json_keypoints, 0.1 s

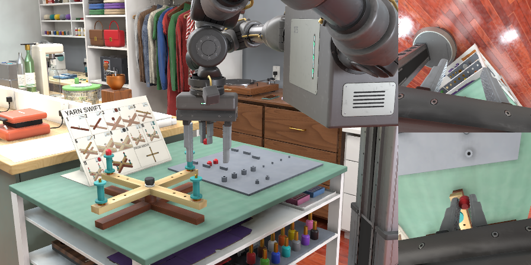R 317 -462 175, 0 1 -100, -70 72 1, 18. L 401 259 336, 0 0 -100, 96 -27 0, 60. Base. Camera 509 1137 600, -10 -97 -24, -99 11 -1
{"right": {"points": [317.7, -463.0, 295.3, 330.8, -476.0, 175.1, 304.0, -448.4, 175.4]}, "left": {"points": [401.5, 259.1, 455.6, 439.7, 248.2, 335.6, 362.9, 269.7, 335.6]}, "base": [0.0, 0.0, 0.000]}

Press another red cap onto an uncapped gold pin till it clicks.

{"right": {"points": [362.2, -448.6, 300.1, 369.4, -455.1, 180.1, 355.5, -440.8, 180.1]}, "left": {"points": [401.5, 259.4, 455.5, 439.7, 248.4, 335.4, 362.8, 269.8, 335.5]}}
